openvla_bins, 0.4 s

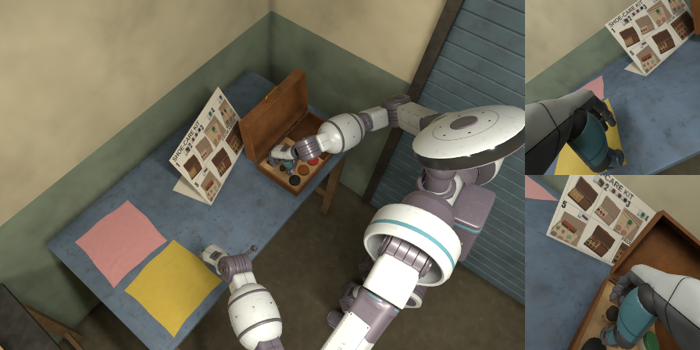R 86 -32 1803, 7 51 85, -77 -52 38, 58, tips 21 19 153, 30 97 155, 6 97 154. L -165 336 1558, 0 51 86, 80 51 -31, 50, tips 21 -23 153, 30 -93 155, 5 -93 155. Base. Camera 1608, 0 -52 -85

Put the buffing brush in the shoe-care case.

127 98 87 130 126 131 124 128 128 128 128 128 128 128 128 128 128 128 128 128 128 128 107 128 128 128 128 128 128 128 128 128 128 128 128
